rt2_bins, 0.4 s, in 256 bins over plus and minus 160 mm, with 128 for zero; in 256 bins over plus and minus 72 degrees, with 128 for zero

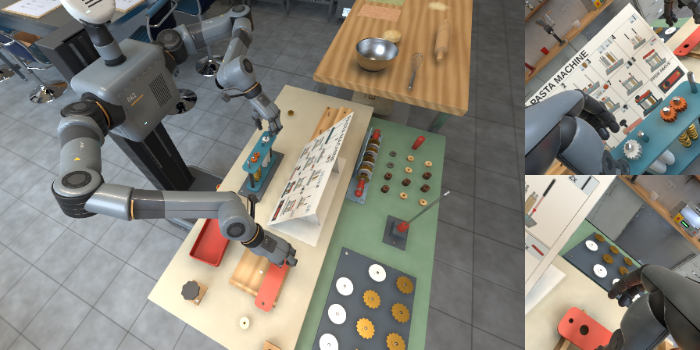R 744 -279 130, -1 0 -100, 100 0 -1, 70, tips 17 4 123, 27 90 125, 6 90 125, -13 40 67. L 544 91 215, -1 0 -100, -99 17 1, 37, tips 17 -20 124, 26 -74 125, 6 -74 125, -13 -41 69. Base. Camera 816 -445 857, -27 46 -85, 90 43 -5

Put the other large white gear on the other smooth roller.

0 128 128 128 128 128 128 69 128 128 128 128 128 128 128 128 128 128 128 128 128 182 115 128 128 118 156 128 128 128 128 128 128 128 128 128 128 128 128 128 128 128
